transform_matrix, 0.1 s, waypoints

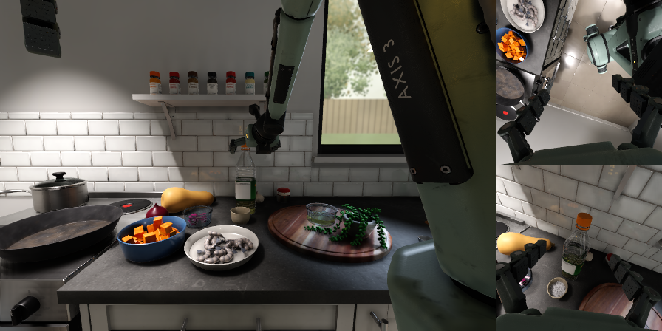R 596 -542 251, 79 -49 -37, -53 -85 0, 116. L 355 -57 374, 0 0 -100, -99 15 0, 116. Camera 133 -65 291, 70 -70 -13, -71 -71 0
right matrix: 0.308 -0.532 0.789 0.596 -0.197 -0.847 -0.494 -0.542 0.931 -0.004 -0.366 0.251; gripper: 0.116
left matrix: -0.149 -0.989 0.001 0.355 -0.989 0.149 0.000 -0.057 0.000 -0.001 -1.000 0.374; gripper: 0.116

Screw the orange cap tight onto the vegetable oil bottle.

right matrix: 0.306 -0.532 0.790 0.596 -0.195 -0.847 -0.495 -0.543 0.932 -0.003 -0.363 0.241
left matrix: -0.149 -0.989 0.001 0.355 -0.989 0.149 0.000 -0.058 -0.001 -0.001 -1.000 0.374
